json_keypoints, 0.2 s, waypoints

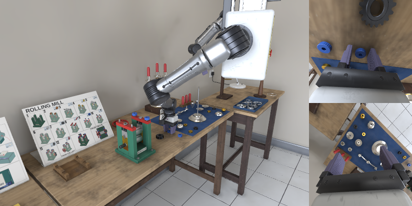R 327 -422 320, -31 -21 -93, -57 82 0, 94. L 402 -2 18, 0 0 -100, 97 -25 0, 42. Base. Camera -94 1131 625, 44 -84 -32, -89 -46 -2
{"right": {"points": [363.6, -396.4, 431.0, 359.3, -468.8, 319.7, 293.9, -375.4, 319.8]}, "left": {"points": [402.7, -1.7, 138.4, 432.4, -9.3, 18.2, 372.1, 6.2, 18.5]}, "base": [0.0, 0.0, 0.000]}

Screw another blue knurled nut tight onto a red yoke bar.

{"left": {"points": [402.5, -1.7, 139.4, 412.9, -4.4, 19.4, 391.3, 1.2, 19.5]}}
